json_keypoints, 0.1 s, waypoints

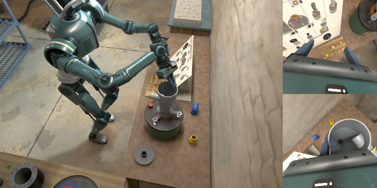R 654 -207 355, 48 -31 -82, -52 -85 1, 6. L 558 119 249, 42 -31 -85, -60 -80 0, 100. Base. Camera 639 -948 1198, -13 61 -78, 98 20 -1
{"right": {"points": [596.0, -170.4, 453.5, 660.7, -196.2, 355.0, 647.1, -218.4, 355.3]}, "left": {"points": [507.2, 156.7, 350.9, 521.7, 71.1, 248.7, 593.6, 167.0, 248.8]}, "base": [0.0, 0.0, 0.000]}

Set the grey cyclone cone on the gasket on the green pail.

{"right": {"points": [592.4, -171.4, 453.7, 656.3, -196.9, 354.9, 646.8, -214.6, 355.3]}, "left": {"points": [506.3, 155.7, 350.7, 521.9, 70.1, 248.7, 592.9, 166.6, 248.9]}, "base": [-0.2, -0.1, 0.001]}
